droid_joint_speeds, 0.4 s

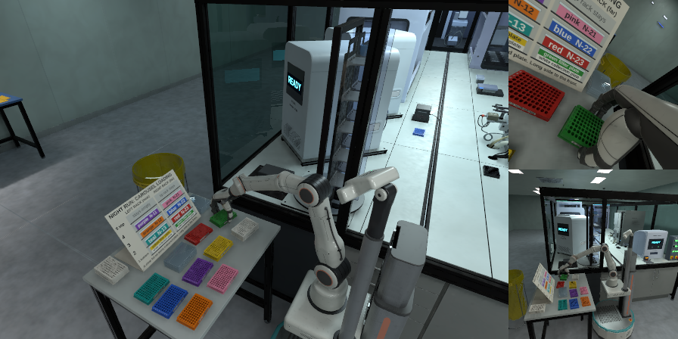R joints 14 14 103 -7 29 -8, 691 -131 25, 1 0 -100, 97 -23 0, 77, tips 22 17 177, 34 115 178, 9 116 178, -14 58 83, -31 58 75. Torso joints 365. Base. Camera -73 867 1094, 42 -74 -53, -87 -49 -1

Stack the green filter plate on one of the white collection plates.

[0.03, -0.33, 0.13, 0.02, 0.23, -0.19, 0.54, 0.000, 0.000, 0.000, 0.000, 0.000, 0.000, 0.000, 0.000, 0.000, 0.001, 0.002, -0.008, -0.001, 0.002, -0.006, 0.000, 0.000, 0.000, 0.000]
